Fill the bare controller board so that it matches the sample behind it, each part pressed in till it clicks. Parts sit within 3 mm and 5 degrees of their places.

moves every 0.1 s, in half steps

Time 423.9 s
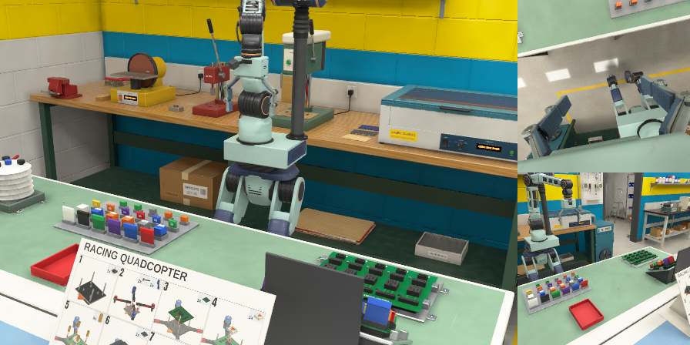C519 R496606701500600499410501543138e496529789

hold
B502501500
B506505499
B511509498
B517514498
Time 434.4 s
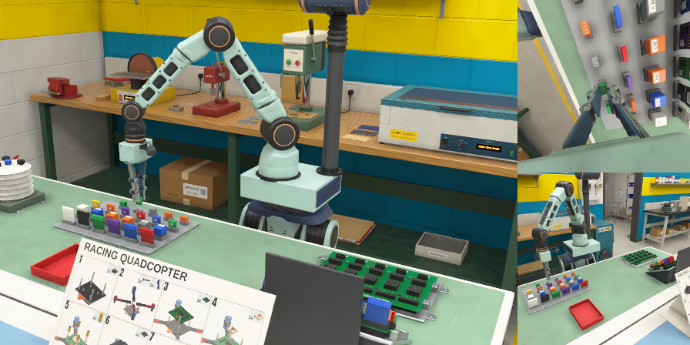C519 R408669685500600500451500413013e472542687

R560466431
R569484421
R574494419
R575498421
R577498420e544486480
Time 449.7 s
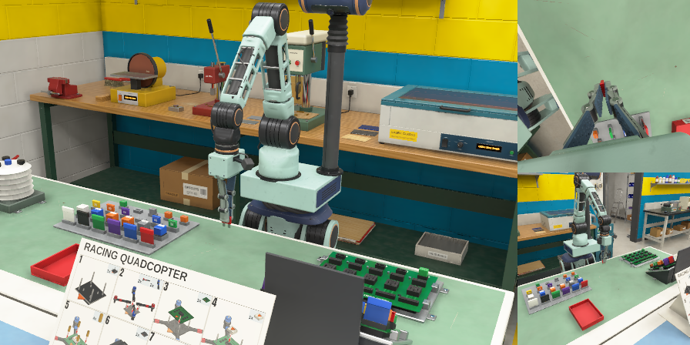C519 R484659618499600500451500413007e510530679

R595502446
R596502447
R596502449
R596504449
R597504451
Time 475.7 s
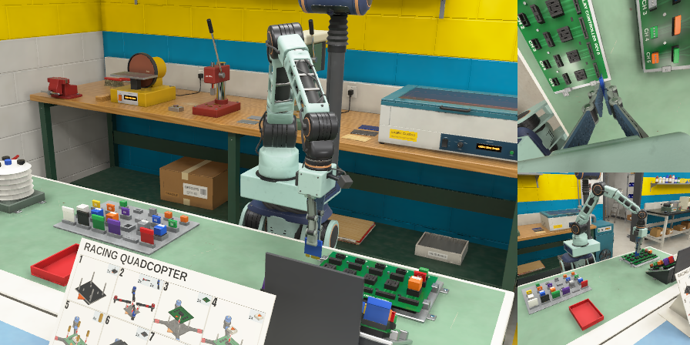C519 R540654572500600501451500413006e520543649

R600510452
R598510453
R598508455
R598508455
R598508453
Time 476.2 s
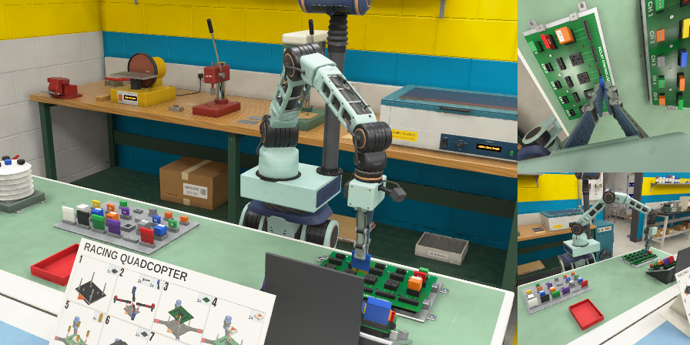C519 R568656559499600501451500413006e532555635

R598512453
R597514456
R587520459
R574524464
R547528476
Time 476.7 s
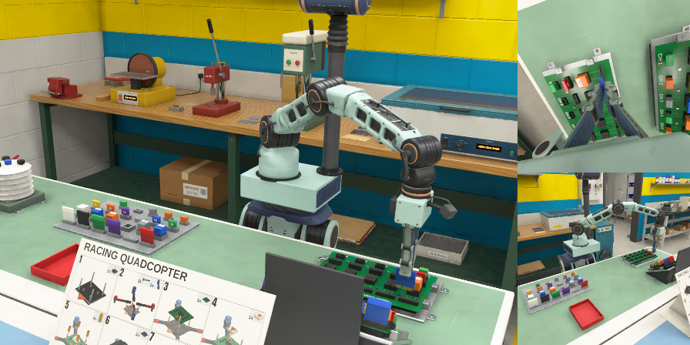C519 R591661548499600501451500413006e548575624

R519526489
R505514496
hold
hold
hold
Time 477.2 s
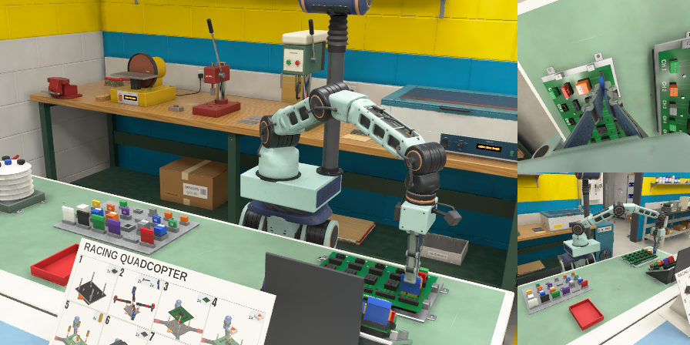C519 R593664547500600500451500413006e550579623

R500506500
R500510500
R501514502
R500514500
R500516500
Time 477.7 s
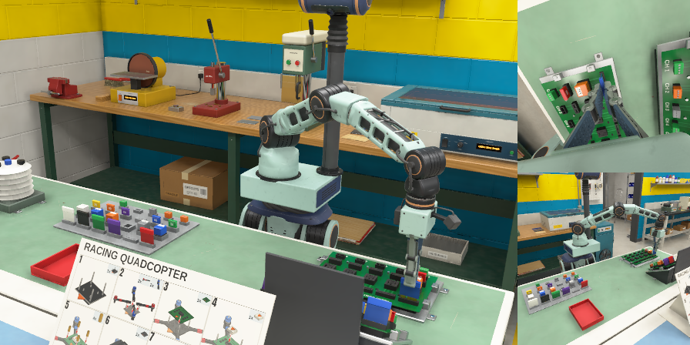C519 R593667548500600500451500413006e550579622

R500520500
R500526500
R499532498
R497530499
R497522499
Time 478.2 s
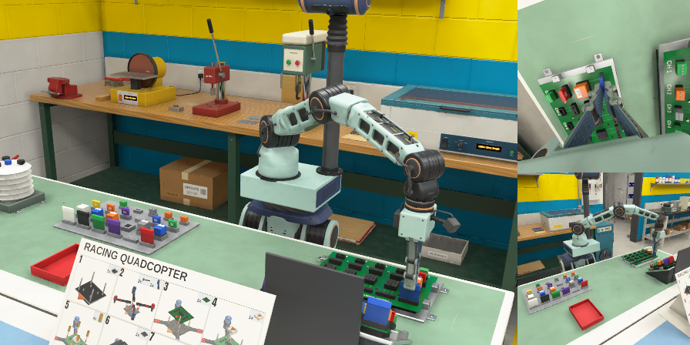C519 R593668548500600500451500413006e550580622

R500510500
R500500500
R498498501
hold
hold
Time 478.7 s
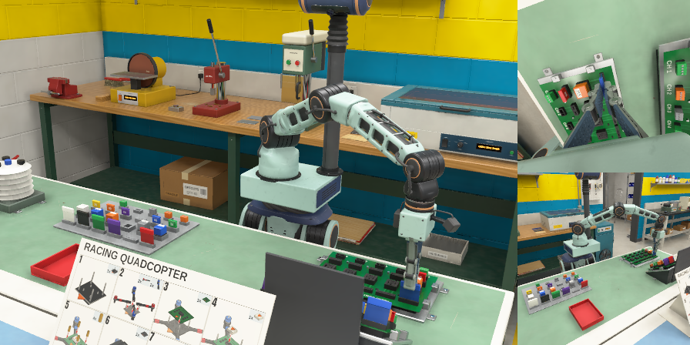C519 R593668548500600500451500413006e549579622

R500498500501500502516
hold
hold
R500500500
hold
hold
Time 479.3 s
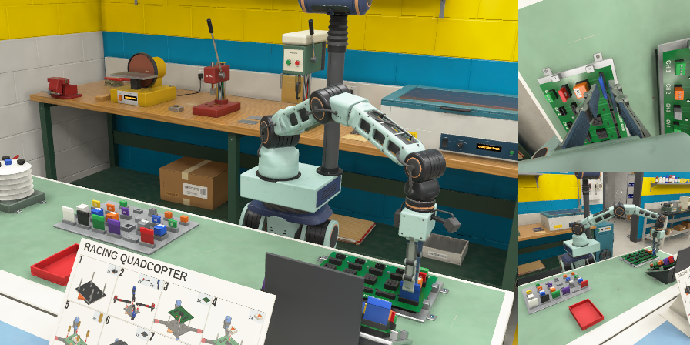C519 R593668548500600500451500413022e550580622

R498490501
R498470501
R479458508
R447460519
R417472529
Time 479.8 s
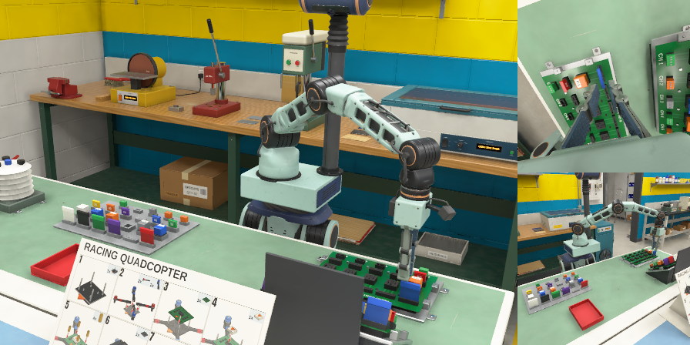C519 R587661550499600500451500413022e546572625

R402486536
R400498541
R400500546
R400500548500500500506
R401500550
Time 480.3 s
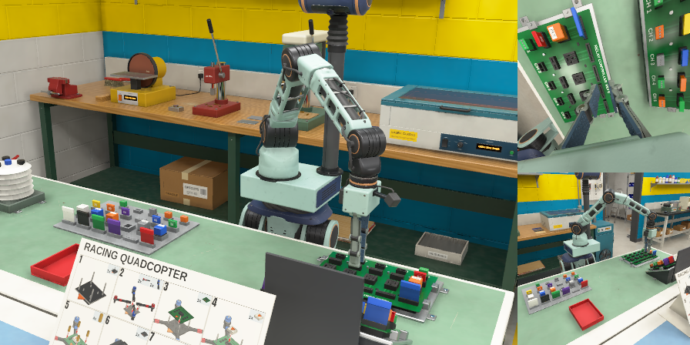C519 R560659561500600499451499413023e529553636

R402500551
R404502553503500501500
R405502554
R406500558
R410500561
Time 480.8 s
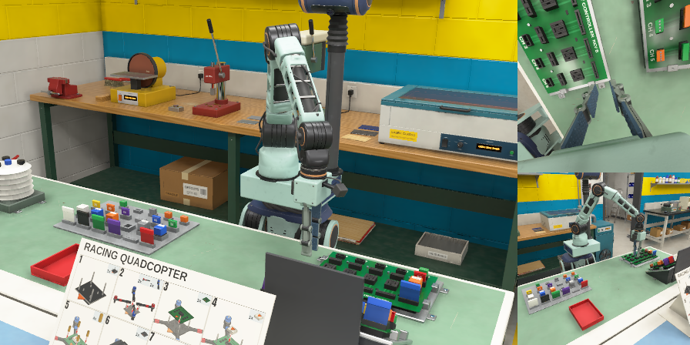C519 R533659576500600499451499413028e517542649

R410502561
R408502564
R412500567
R414500568
R417502569
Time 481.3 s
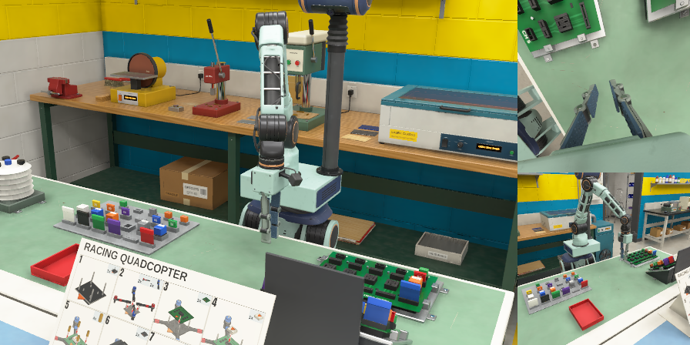C519 R508660594500600499451499413028e510535664

R416502572
R418500573
R420502577
R420502579
R421500580
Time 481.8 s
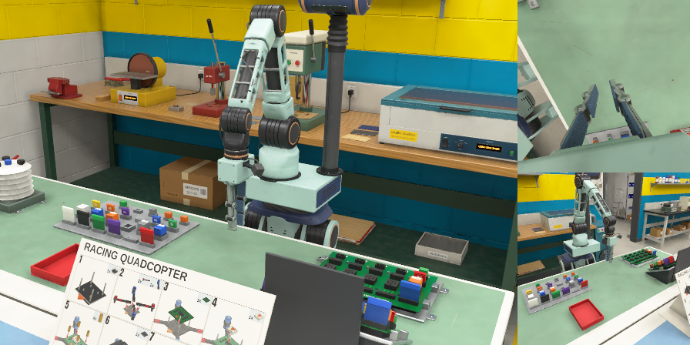C519 R486660615500600499451499413028e508531677

R425500579
R427502580
R426502583
R429500584
R431500585
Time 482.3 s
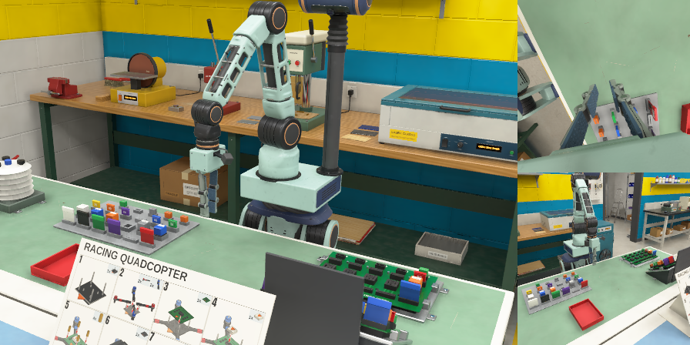C519 R465660638500600499451499413028e508529686

R434502586
R433504589
R438510585
R445516576
R461520555
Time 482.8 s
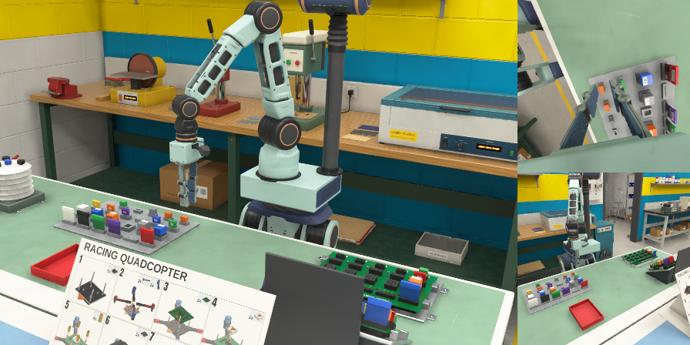C519 R448662661500600499451499413028e504530689

R477526530
R492522512
R499510503
R500502500500500500500
hold
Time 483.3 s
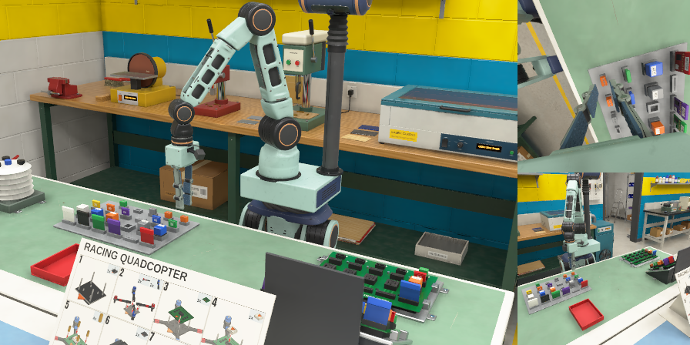C519 R445667665500600500451500413028e500531688

hold
R500520500
R500540500
R500546500
R500540500
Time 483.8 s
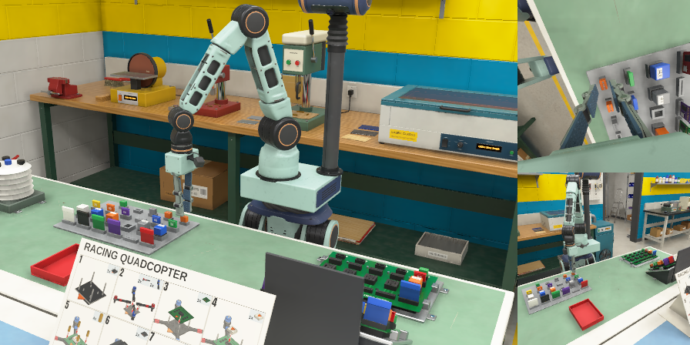C519 R445673665500600500451500413028e494533685

R502530499
R499518498
R500508500
hold
R500500500
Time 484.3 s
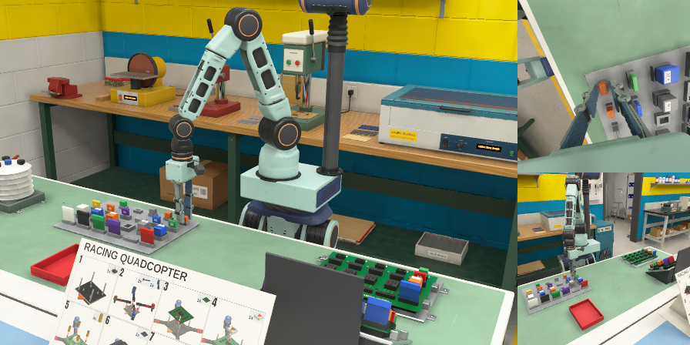C519 R446678665500600500451500413028e490534683

R500500500500500500472
hold
R500500500
hold
hold
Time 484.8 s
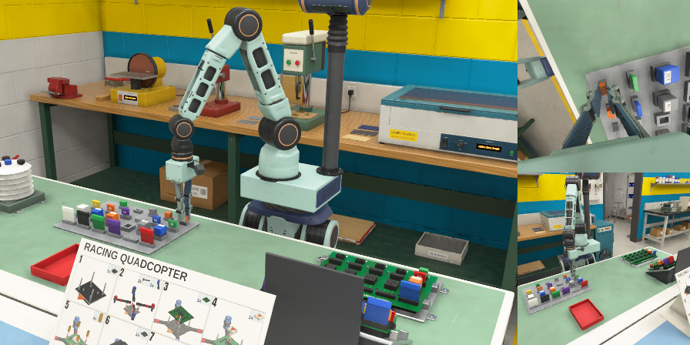C519 R446678665500600500451500413013e490534682

hold
hold
hold
R500480500
R501458497
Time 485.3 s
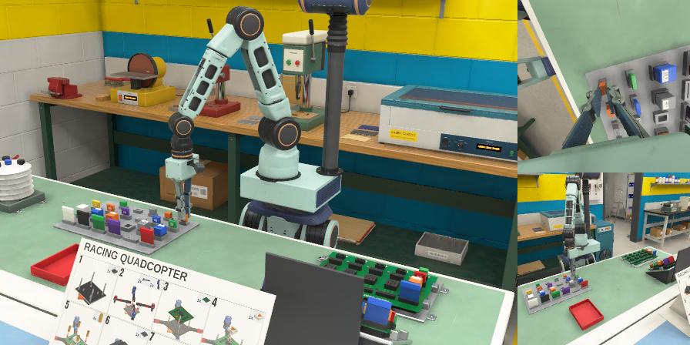C519 R445675665500600500451500413013e492534683

R512444481
R524442461
R539458439
R554478422
R564492414
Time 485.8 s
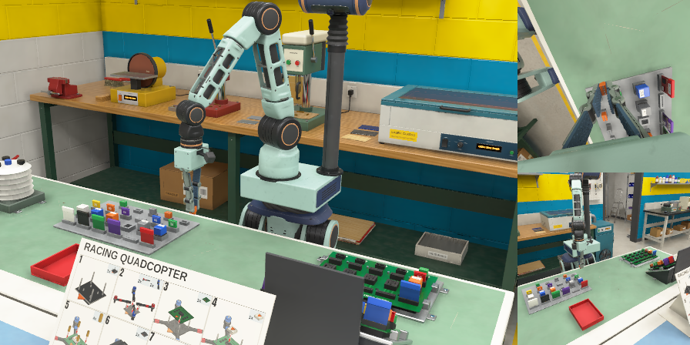C519 R456664650499600500451500413013e504530686

R567498416
R570500419
R573502422
R575502425500500500500
R577502427
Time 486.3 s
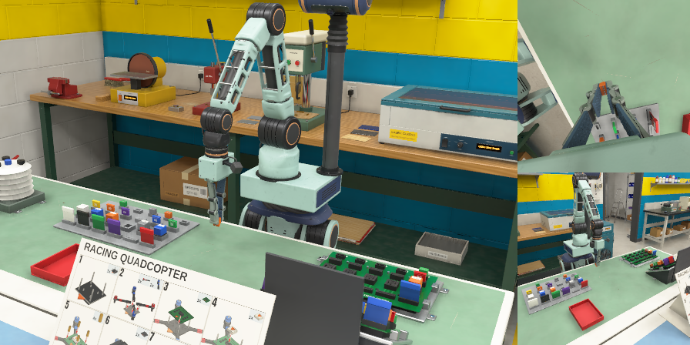C519 R476664628499600501451500413013e507530681

R579500430
R581500431
R585500436
R586500438
R589500441
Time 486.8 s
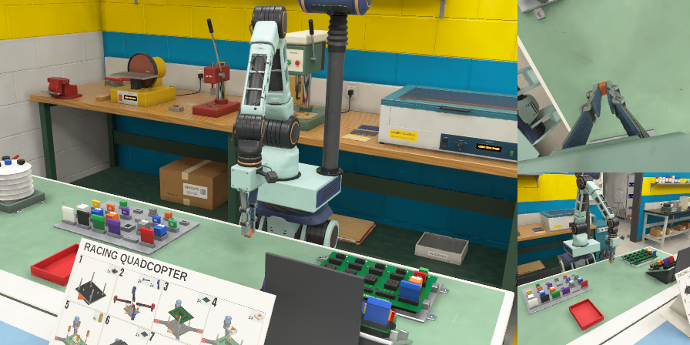C519 R499664610499600501451500413013e509532672

R591502445e522510466
R594502448e525510465
R595500450
R596500454
R599500457
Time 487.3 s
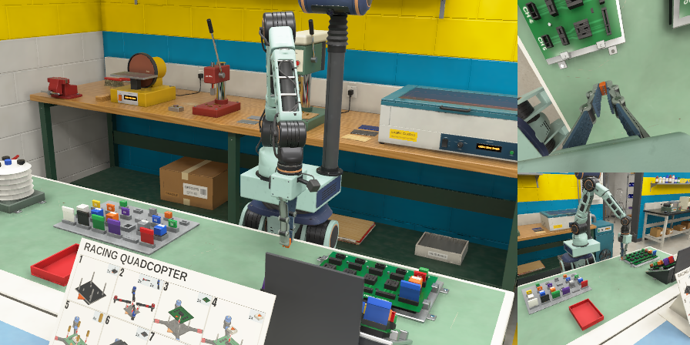C519 R525665596500600501451501413013e516536662

R601500461
R600500465
R600500469
R602500471
R602502477
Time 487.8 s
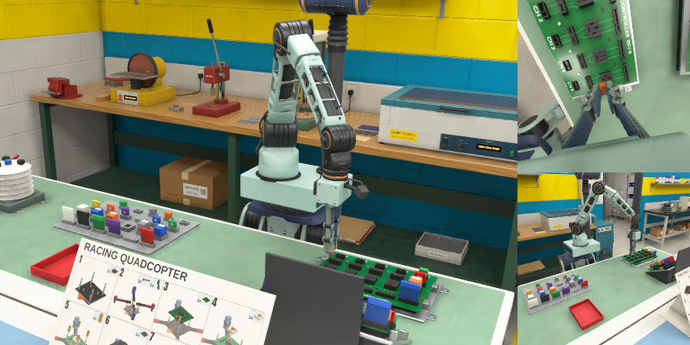C519 R553665587500600501451500413013e525541652

R604502481
R604500483
R606500486
R605502491
R603506496
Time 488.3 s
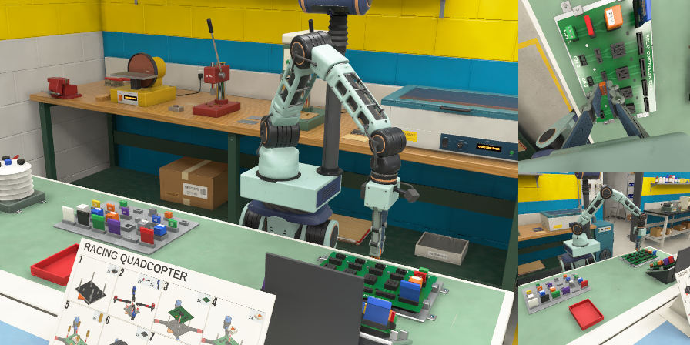C519 R582665584500600501451501413013e537548644

R594512499
R577518501
R549522501
R522524501
R504516499
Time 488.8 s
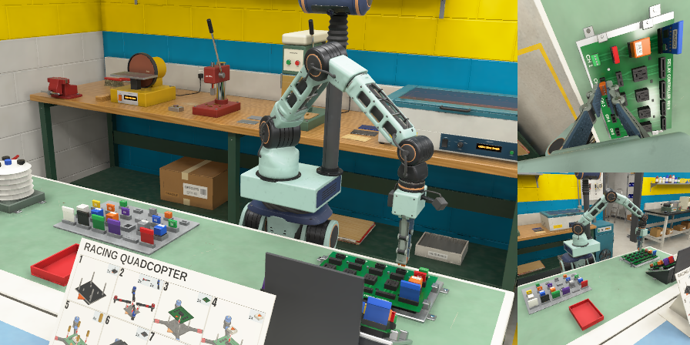C519 R597670584500600501451500413013e547555640

hold
R500500500
hold
hold
R499504503
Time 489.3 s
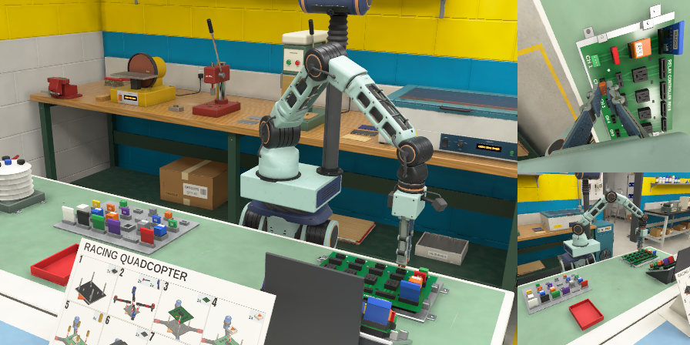C519 R597671584500600500451500413013e547555640

R499510503
R501514502
R500516500
R500516500
R500518500
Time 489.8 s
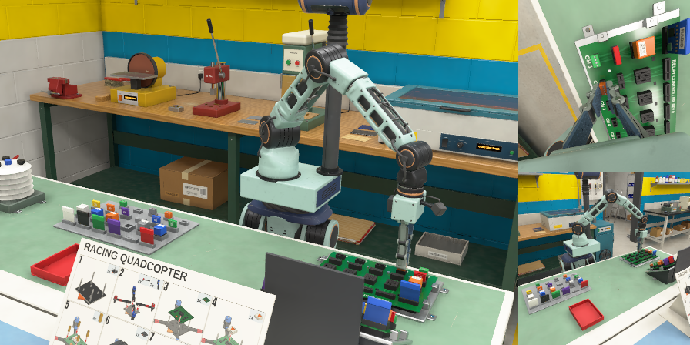C519 R597674584500600500451500413013e548556639

R500522500
R500526500
R500526500
R500518500
R500508500
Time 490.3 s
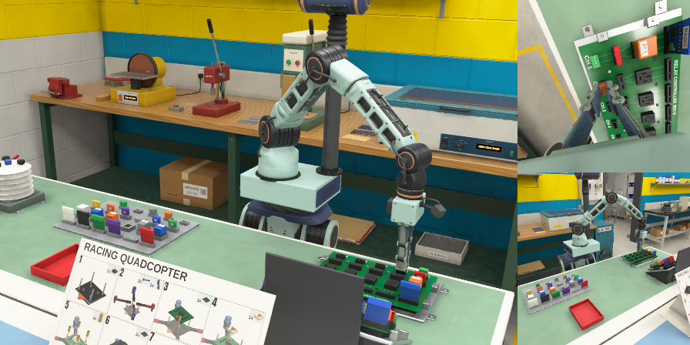C519 R597675584500600500451500413013e548557638

R500500500
R500498500
hold
hold
R500498500500498500515
hold
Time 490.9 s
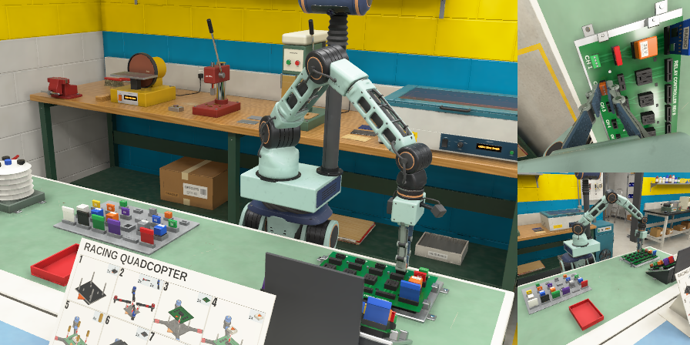C519 R597675584500600500452500412019e548556639

hold
hold
R500490500
R498470501
R484452502
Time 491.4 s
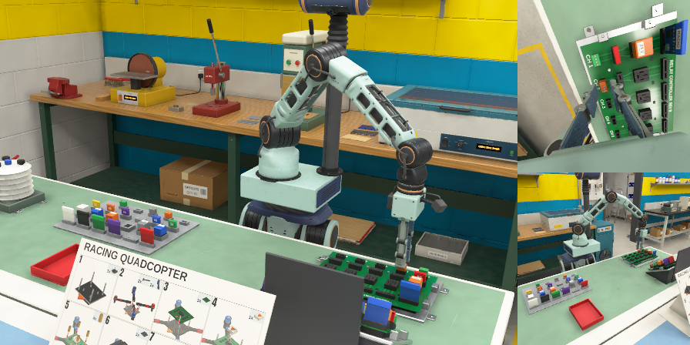C519 R596670584500600500452500412028e547555640

R458444507
R432450512
R411470518
R398488519
R394498520501500502500
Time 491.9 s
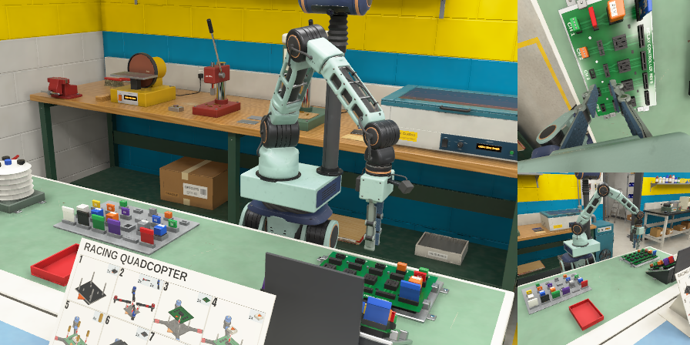C519 R574661588501600500452500412028e535544649

R397500521501500502495
R396500524
R395500526
R397500527
R399500527
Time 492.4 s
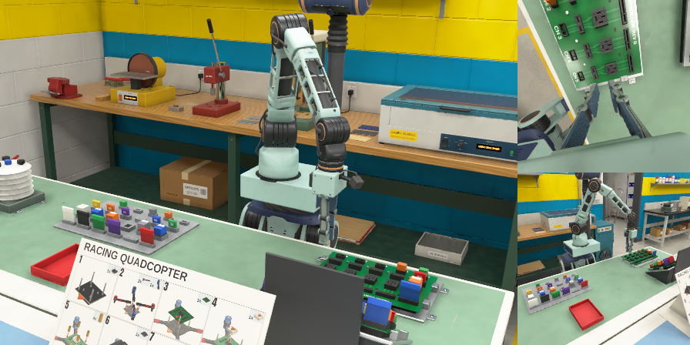C519 R545661595500600500452500412023e523537659

R400500529
R398500529
R399500531
R397500532
R397500534
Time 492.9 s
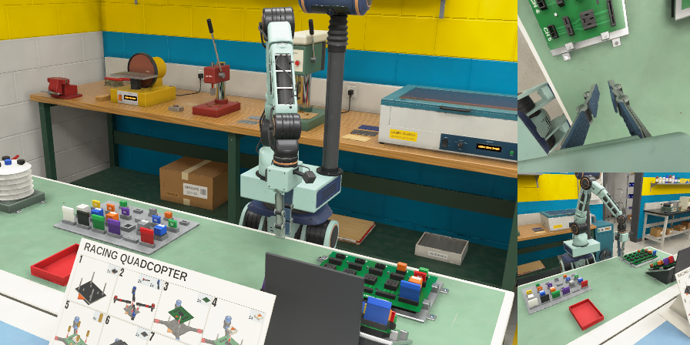C519 R517661604500600499452500412023e515533669

R400500535
R399500538
R401498539
R402500541
R402500541
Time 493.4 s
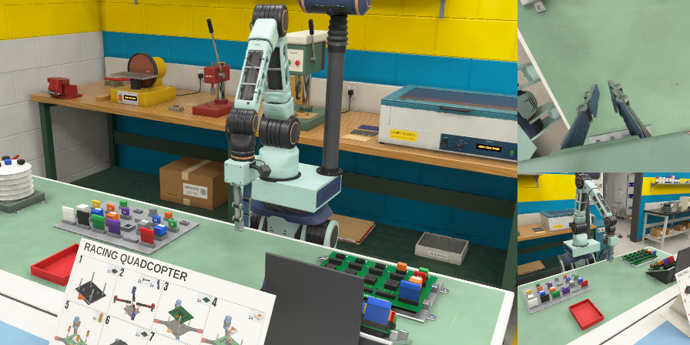C519 R490661615500600499452500412023e510531676

R402500541
R403500542
R403500544
R402500547
R405500548500500500500
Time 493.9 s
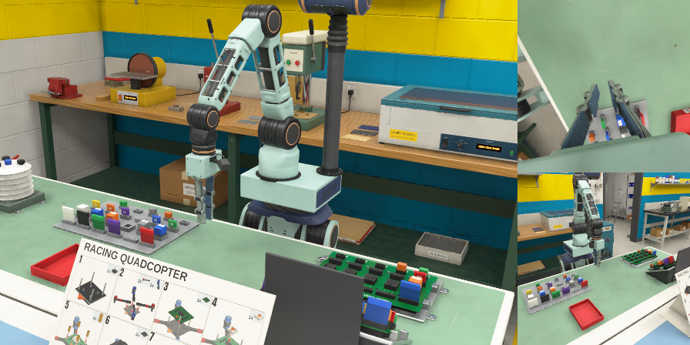C519 R463661627500600500452500412023e504532678

R405500548e475506496
R405500550
R405500550
R407500554
R407500554
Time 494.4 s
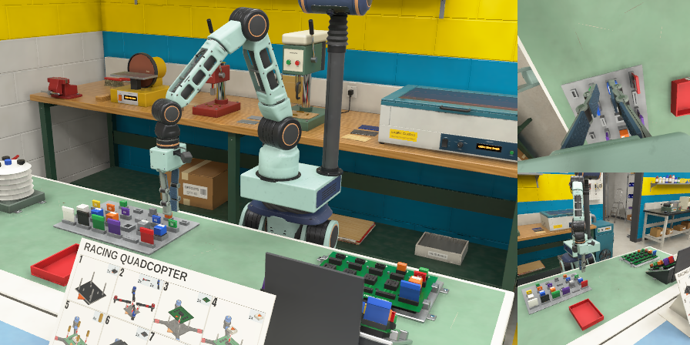C519 R437661641501600499452500412023e494534677

R409500555
R412500556
R411500559
R411500559
R411500559
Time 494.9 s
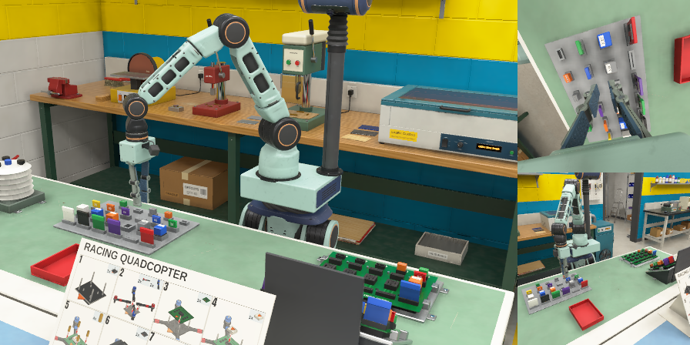C519 R412661657500600500452500412023e481539679

R412500562
R415500564
R413500564
R415500564
R417502565
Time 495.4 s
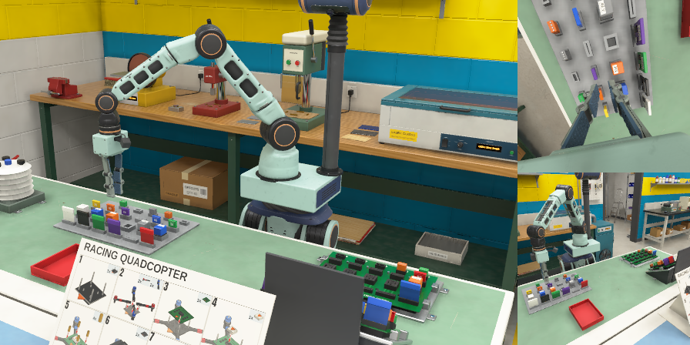C519 R388661675500600500452500412023e466547683

R418502567
R424508565
R434514557
R450520542
R472526523
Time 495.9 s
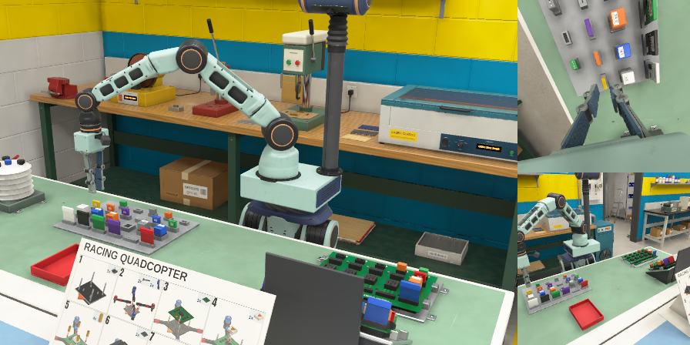C519 R371665690501600500452500412023e452559689

R490522508e490512497
Re499502492
hold
hold
R500500500498502501500
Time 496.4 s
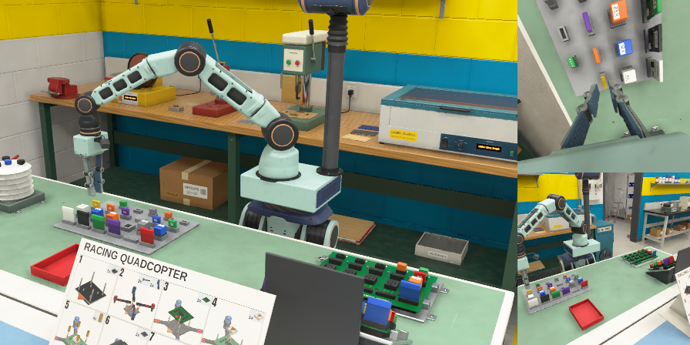C519 R370667690500600500452500412023e451561689

hold
R500500500500500500500
R500508500
R500524500
R500536500
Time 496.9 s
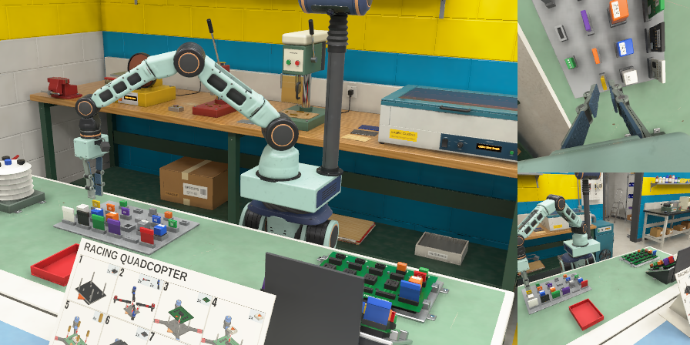C519 R370670690500600500451500413023e450562689

R499538498
R502532499
R500520500
R500510500
R500504500
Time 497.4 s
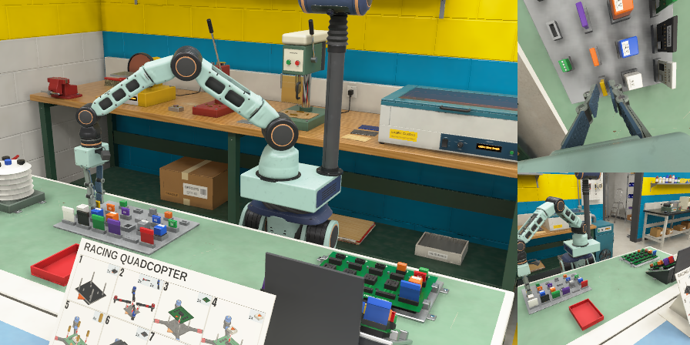C519 R370676690500600500451500413023e448564689

hold
hold
R500500500500500500477
hold
hold
hold
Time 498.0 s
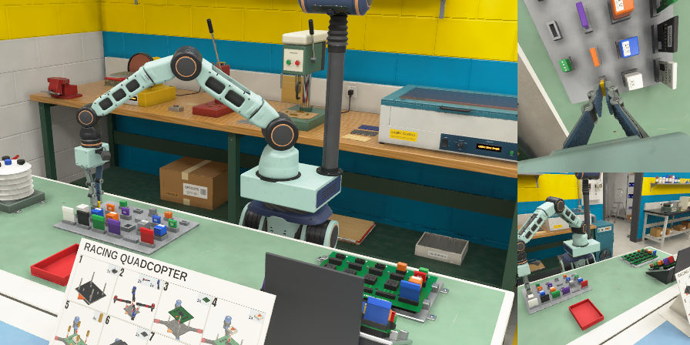C519 R370676690500600500451500413008e448564689

hold
hold
hold
hold
R500480500
R501456497
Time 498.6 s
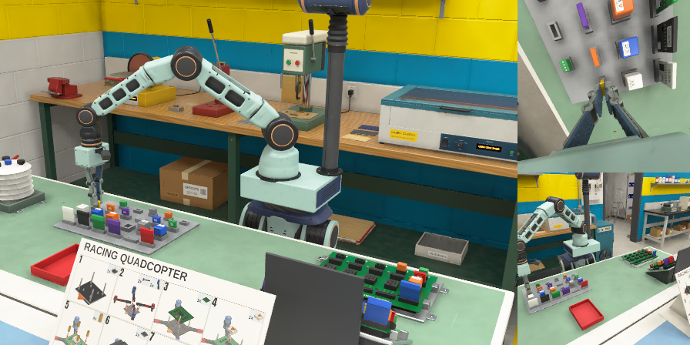C519 R370675690500600500451500413007e448564689

R508432493
R520422484
R548436467
R571458450
R584482439
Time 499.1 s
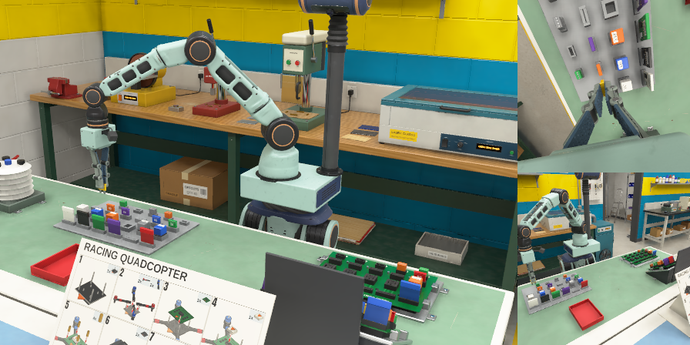C519 R380658683499600499451499413007e460551687

R588496438
R590502437e559462474
R588500439
R588502439
R589502441
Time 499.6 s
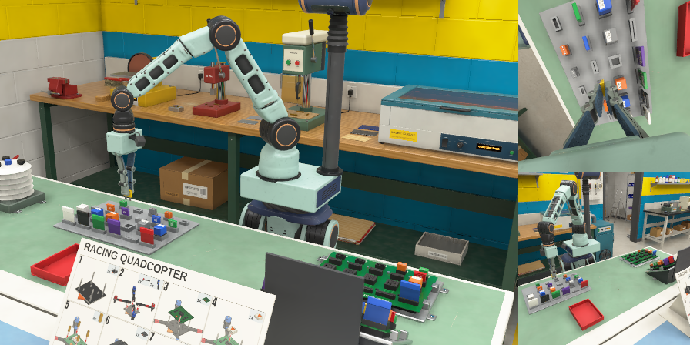C519 R404658666499600500451499413007e477540682

R591502441
R592502443
R592502443
R592502443501500497500
R591502445
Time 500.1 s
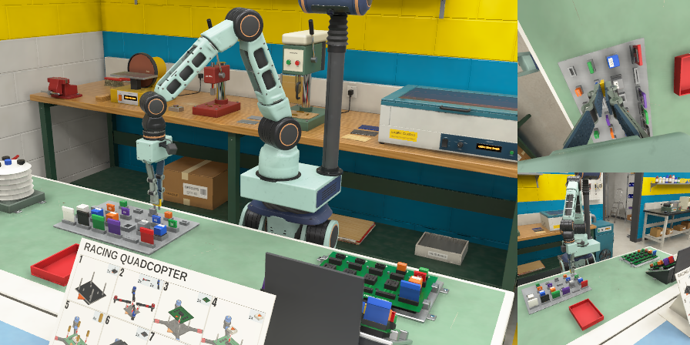C519 R430659650499600500451499413007e492534680

R591502447
R593502446
R593502446
R594502448
R594502448
